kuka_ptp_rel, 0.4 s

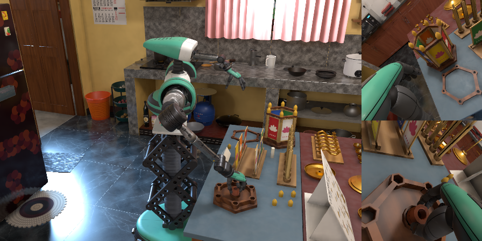R joints 24 99 -70 113 116 -5 -44, 327 -399 54, 1 0 -100, 89 46 2, 32, tips 17 23 125, 21 71 126, 4 69 126, -10 40 66, -22 39 59. L joints 56 111 -52 123 102 -49 1, 389 396 332, -1 -1 -100, -97 26 0, 96, tips 15 12 123, 21 -106 124, 4 -106 125, -13 -107 122, -28 -104 102. Torso joints 316. Base. Camera 139 -1756 1031, -6 91 -40, 100 5 -2

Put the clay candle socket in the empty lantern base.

R: PTP_REL {A1 -10.76, A2 -0.56, A3 9.38, A4 -0.40, A5 -15.05, A6 1.55, A7 15.11}
R: GRIP(17.5)
